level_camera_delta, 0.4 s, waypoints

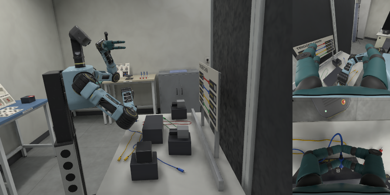R -140 504 1236, 6 100 5, 11 -6 99, 0, tips 19 -5 110, 19 7 110, -19 9 108, -19 -9 108. L -206 -12 1308, 57 7 -82, -82 4 -57, 112, tips 19 66 131, 19 -66 131, -19 -66 131, -19 66 131. Base. Camera 1434, -2 26 97, 100 8 0

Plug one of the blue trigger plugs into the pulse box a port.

R528544541494500506500t500512489i500482484m500485487r500514488 L500500501500500500500 B500500500
